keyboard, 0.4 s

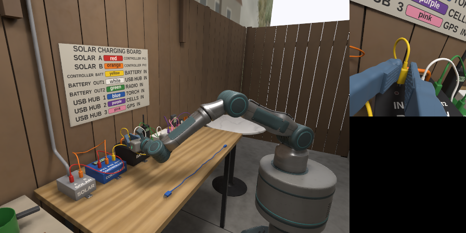R -228 377 958, -66 3 75, 75 0 66, 11. Base. Camera 513, 0 27 96, 100 0 0

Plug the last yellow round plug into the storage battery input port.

> f4 w1 x11
